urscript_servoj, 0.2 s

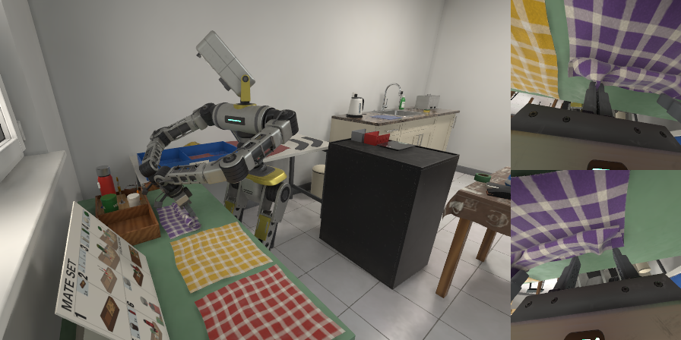R joints 51 50 -75 100 -87 91 67, 305 -195 51, -50 18 -85, -34 -94 0, 60. L joints 67 -3 -92 65 88 -96 50, 350 -43 52, -40 14 -91, -34 -94 0, 2. Torso joints 424. Base. Camera 902 746 592, -73 -58 -35, -62 78 -1
servoj([0.8931, 0.8684, -1.3156, 1.7538, -1.5201, 1.5876, 1.1742]) # right
rq_move(116) # right
servoj([1.1659, -0.0500, -1.6116, 1.1425, 1.5406, -1.6713, 0.8758]) # left
rq_move(251) # left
set_torso([0.424])
set_base([0.000, 0.000, 0.0000])

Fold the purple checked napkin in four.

rq_move(164) # left
